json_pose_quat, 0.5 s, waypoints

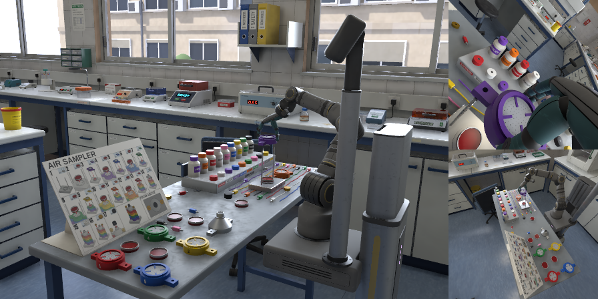R 393 -300 224, 0 3 -100, 100 1 0, 74, tips 11 -4 104, 18 83 106, 3 82 105. Base. Camera -358 1344 606, 49 -84 -24, -86 -51 1
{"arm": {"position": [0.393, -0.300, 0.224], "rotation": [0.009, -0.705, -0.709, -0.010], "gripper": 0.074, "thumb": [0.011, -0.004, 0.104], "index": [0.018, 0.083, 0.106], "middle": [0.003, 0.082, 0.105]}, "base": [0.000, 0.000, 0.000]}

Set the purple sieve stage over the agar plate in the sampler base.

{"arm": {"position": [0.386, -0.300, 0.213], "rotation": [0.010, -0.705, -0.709, -0.010], "gripper": 0.059, "thumb": [0.012, 0.015, 0.106], "index": [0.017, 0.070, 0.108], "middle": [0.003, 0.075, 0.105]}}
